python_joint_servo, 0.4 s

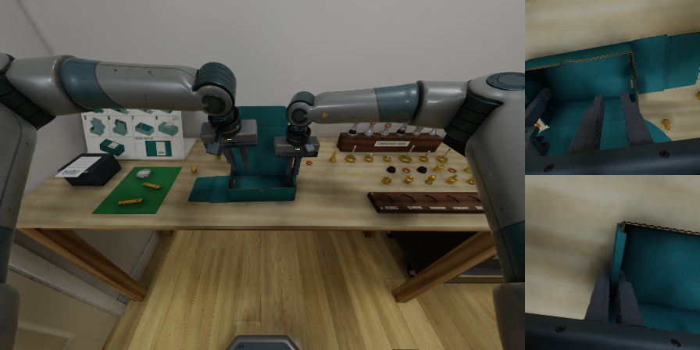R joints 107 27 -105 102 -81 79 -109, 611 -101 31, 8 0 -100, -3 100 0, 9. L joints 111 29 -94 118 88 -83 90, 575 68 120, 36 -6 -93, 1 100 -6, 27. Torso joints 576. Base. Head 0 40. Camera 141 0 451, 76 0 -65, 0 -100 0
right.servo_j([1.868, 0.476, -1.827, 1.783, -1.421, 1.380, -1.901])
right.gripper.move(0.009)
left.servo_j([1.940, 0.509, -1.642, 2.061, 1.539, -1.445, 1.563])
left.gripper.move(0.027)
torso.move(0.576)
base.move(0.000, 0.000, 0.000)
head.move(-0.001, 0.701)

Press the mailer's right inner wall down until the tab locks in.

right.servo_j([1.868, 0.476, -1.828, 1.785, -1.424, 1.379, -1.899])
right.gripper.move(0.000)
left.servo_j([1.899, 0.402, -1.647, 2.266, 1.140, -1.362, 1.872])
left.gripper.move(0.009)
head.move(-0.002, 0.700)
